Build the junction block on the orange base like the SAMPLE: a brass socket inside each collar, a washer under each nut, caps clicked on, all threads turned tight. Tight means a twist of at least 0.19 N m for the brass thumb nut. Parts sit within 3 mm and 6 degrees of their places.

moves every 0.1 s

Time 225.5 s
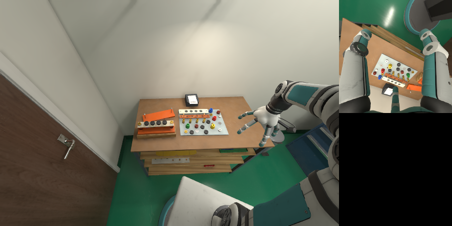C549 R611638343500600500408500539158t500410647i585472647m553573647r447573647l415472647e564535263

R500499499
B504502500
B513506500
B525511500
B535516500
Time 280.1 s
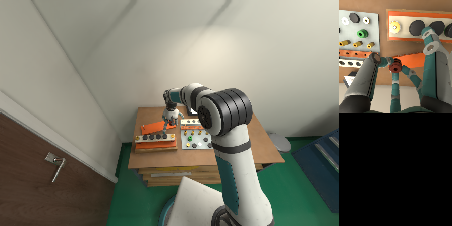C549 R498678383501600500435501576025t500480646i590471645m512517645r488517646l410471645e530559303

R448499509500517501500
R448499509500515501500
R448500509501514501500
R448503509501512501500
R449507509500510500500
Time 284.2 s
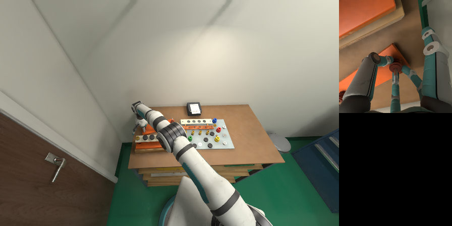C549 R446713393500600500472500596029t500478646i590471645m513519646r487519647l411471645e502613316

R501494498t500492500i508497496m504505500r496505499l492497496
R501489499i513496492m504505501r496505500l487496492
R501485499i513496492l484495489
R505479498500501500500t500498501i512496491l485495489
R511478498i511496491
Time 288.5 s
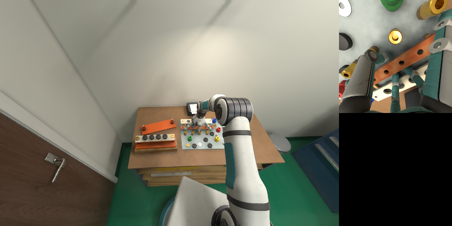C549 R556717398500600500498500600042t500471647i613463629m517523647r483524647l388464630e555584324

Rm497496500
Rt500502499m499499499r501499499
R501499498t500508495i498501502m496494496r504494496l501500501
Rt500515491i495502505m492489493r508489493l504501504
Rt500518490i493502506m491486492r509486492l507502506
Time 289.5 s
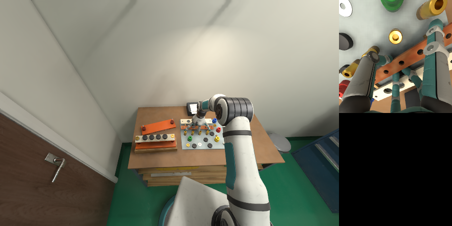C549 R556717398500600500498500600032t500476645i602467639m513520645r487520645l400467639e555583324

R501489499t500517491m494487494l506502503
R500485499i499500501m495487494r505487494l507502504
R497476499500499500500
R492467499l506502503
R483463500
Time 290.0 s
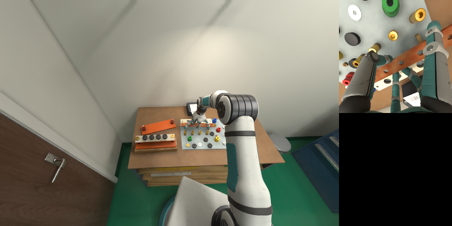C549 R553705398500600500498500600032t500475646i600467640m513520645r487520645l408470644e554577321

R472466500500499500500
R464474500500497500500m496486494r504487494l502501501
R460485500500497500500
R458493501500497500500
R458497501500496500500
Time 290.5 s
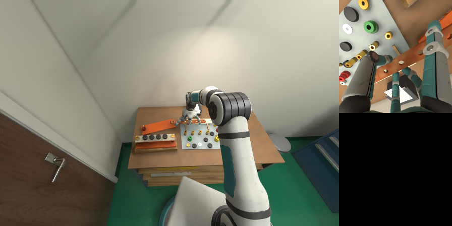C549 R532696399500600500492500600032t500475646i600467640m513520646r487520645l410471645e545572317

R458497501500495500500
R458498500500495500500m497486493r503486493
R457498500500494500500
R457497500500494501500
R458497500500494501500
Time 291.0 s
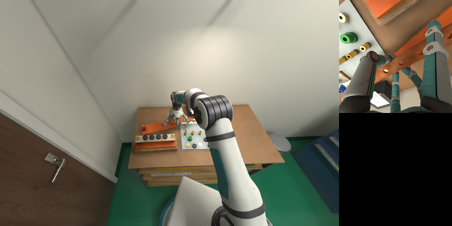C549 R509696400500600499482501598032t500475646i600467640m514519645r487519645l410471645e533577318

R458498501501495500500
R458497501501495500500
R458497500500496501500
R459497500500497501500t500518490m498486494r502486494
R459498500500497500500
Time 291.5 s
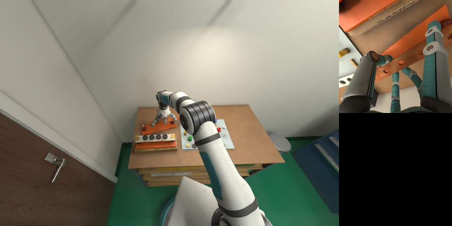C549 R485696401500600500474500597032t500475646i600467640m514519645r486519645l410471645e523584318

R464497500
R472497500500498500500
R483498500
R492500499
R498500499501500501500
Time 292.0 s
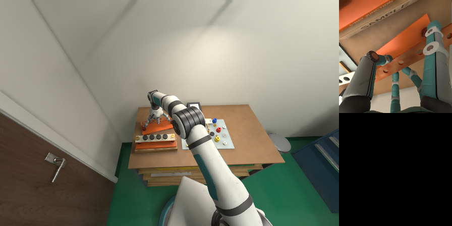C549 R474697402500600500472501596032t500475646i600467640m514519645r486519645l410471645e516591318

R500500498
hold
Rt500519490m499486494r501486494
hold
hold
R500501500499500497500
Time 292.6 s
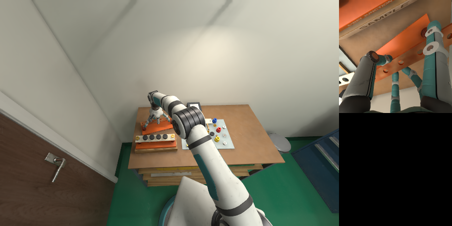C549 R474698401500600500472500596032t500475646i600467640m514519645r486519645l410471645e516591318

R500505501499500494500
R500505500
R500502499
R501501498
R501502498
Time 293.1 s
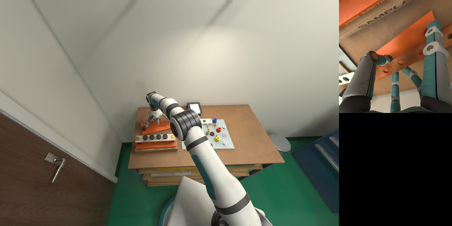C549 R474701402505600499472502596032t500475646i600467640m514519645r486519645l410471645e514597319

R501501499
R500500499
Rm500486494r500486494
hold
hold
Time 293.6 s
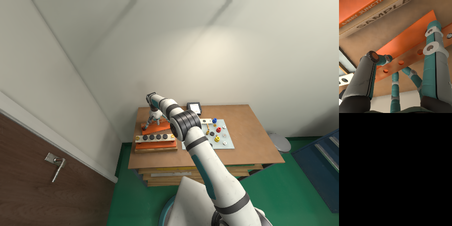C549 R474702402505600499472502596032t500475646i600467640m514519645r486519645l410471645e514598320

R501500498
R501504498
R501508498
R501510499
R501511499
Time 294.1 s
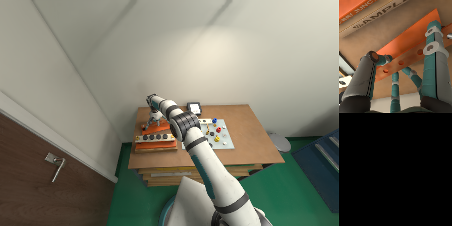C549 R474707402505600499472502596032t500475646i600467640m514519645r486519645l410471645e514600320

R501509498
R501506498
R501503498
R500500499
Rm501486495r499486495
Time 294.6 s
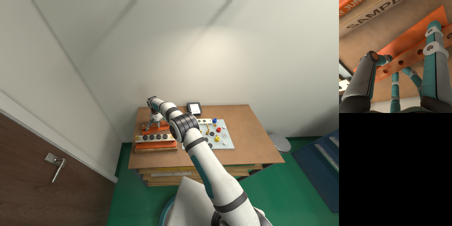C549 R474711402505600499472502596032t500475646i600467640m514519645r486519645l410471645e514603321

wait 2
R501500498t500510496m499494498r501494498
R501499498t500499500m499500500r501500500
Rm501500500r499500500
Rm501500500r499500500
Rt500500499m501500500r499500500
Rt500499500m502501500r498501500
Rt500499500
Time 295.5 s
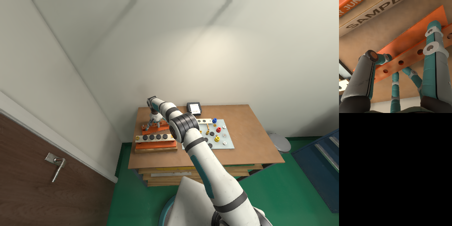C549 R474711402505600499472502596037t500472646i600467640m515521646r485521646l410471645e514603321

R501498498m502501499r498501499
R501496498
R501494499
R500489499
R502483498i504499497m500501501r500501501l492497496
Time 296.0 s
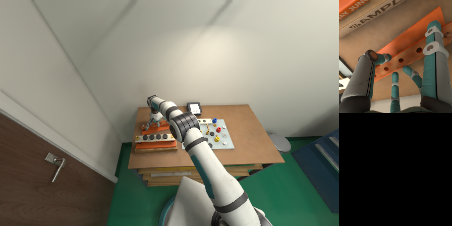C549 R474709402505600499472502596039t500471646i600467640m517521645r484521645l410471645e514602321

R507473496500499500500t500499500i507498495m500502501r499502501l485495491
R515464494500497500500i510497492r499502501l484495490
R526458490500494500500i507498494m501502501r499502501l487496491
R536458486500492501500i506498495l490497492
R545460484500489501500i504499496
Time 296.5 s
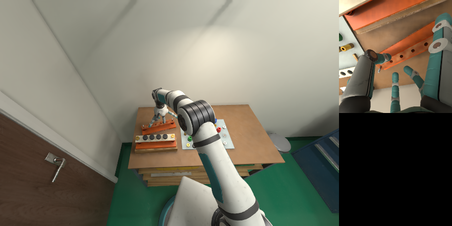C549 R487688398504600500462501592043t500470646i610464632m517524646r483524646l390464632e521581316

R551464482499487501500i503499497l496499496
R553474481499485501500
R553487481500483501500
R552500481500484501500
R551511481499486501500
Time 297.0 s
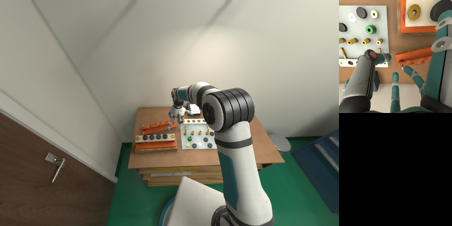C549 R515681388501600501437500578043t500470646i612464630m518524646r482524646l388464629e535561307

R545521483499489501500
R537529486500492501500
R526533490500494500500
R516534494500496500500
R508532496
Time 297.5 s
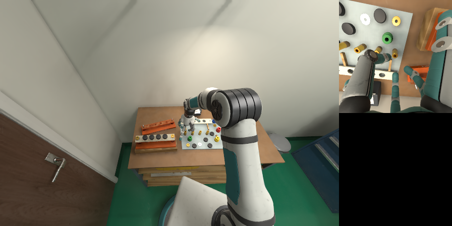C549 R530698383500600500428500569043t500470646i612464629m518524646r482524646l388464629e542563310

R503528498
R501520499
R500512499
R500505498
hold
